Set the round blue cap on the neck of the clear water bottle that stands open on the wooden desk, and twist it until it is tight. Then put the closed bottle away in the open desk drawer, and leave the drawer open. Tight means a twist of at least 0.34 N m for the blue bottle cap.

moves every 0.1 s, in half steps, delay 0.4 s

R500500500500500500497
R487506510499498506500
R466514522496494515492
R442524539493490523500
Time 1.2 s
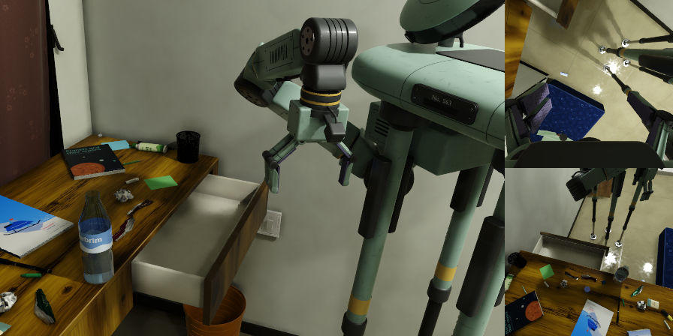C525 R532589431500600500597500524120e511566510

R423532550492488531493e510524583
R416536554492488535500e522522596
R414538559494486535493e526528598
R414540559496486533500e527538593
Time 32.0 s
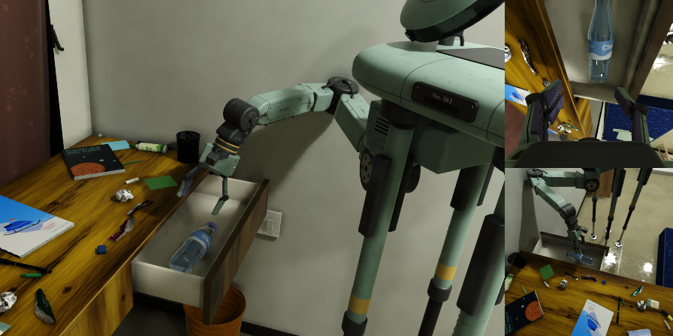C525 R478648514463590476590528466087e570592584

hold
hold
hold
hold
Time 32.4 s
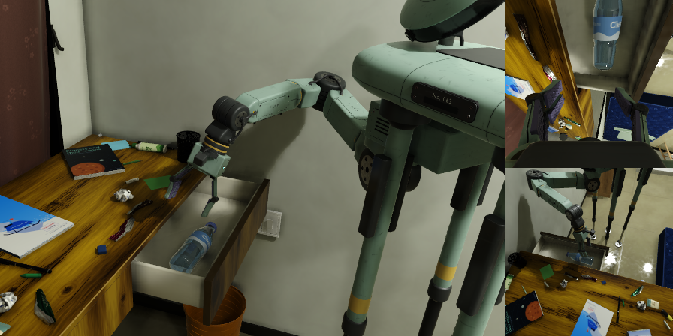C525 R472644504463590477590528466087e560588580

hold
hold
hold
hold
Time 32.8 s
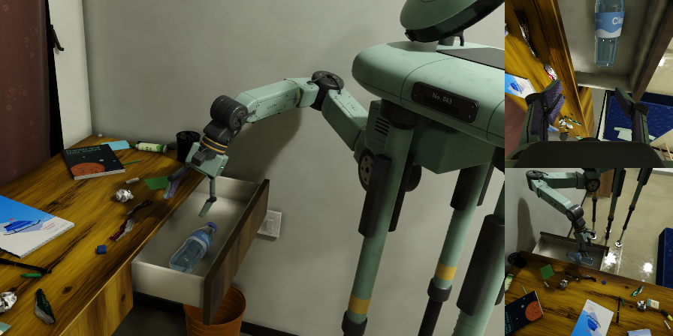C525 R471643503463590477590528466087e559588580

hold
hold
hold
hold
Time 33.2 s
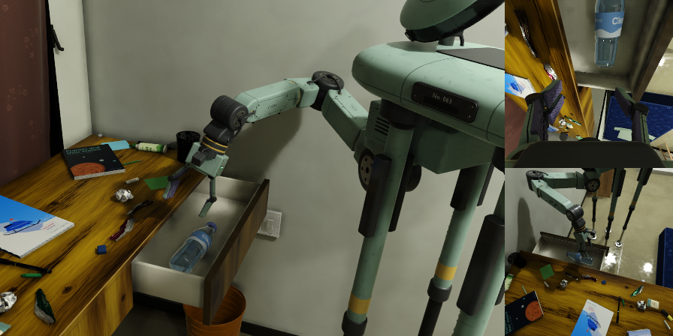C525 R471644503463590477590528466087e559588580

done
